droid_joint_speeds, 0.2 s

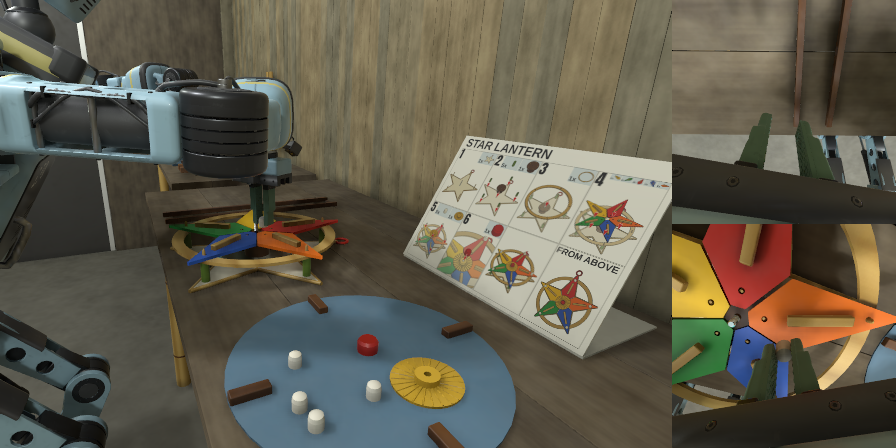R joints 116 35 -86 108 87 -94 38, 480 -140 102, 0 -2 -100, 57 -82 2, 16. L joints 129 74 -90 127 -83 96 -138, 397 337 157, -1 0 -100, -20 -98 0, 28. Torso joints 366. Base. Camera 265 -899 338, 43 85 -30, 90 -44 3

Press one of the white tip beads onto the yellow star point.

[0.06, -0.83, -0.02, -0.64, -0.01, -0.07, -0.14, 1.00, -0.01, 0.00, -0.01, 0.00, -0.01, -0.01, 0.00, 0.75, 0.003, 0.000, 0.000, 0.00]
